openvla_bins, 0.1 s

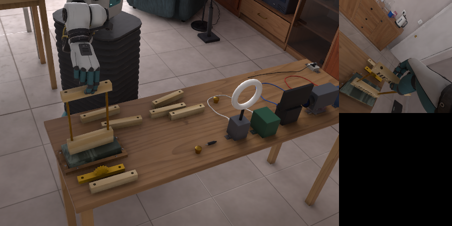R -254 -80 1137, -18 85 49, 51 51 -69, 19, tips 14 31 125, 22 66 125, 2 66 124, -10 40 66, -22 39 60. Base. Camera 968, 8 -77 -63

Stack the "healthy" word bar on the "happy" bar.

128 129 129 130 128 129 12 128 128 128 128 128 128 128 128 128 128 128 128 128 128 128 128 128 128
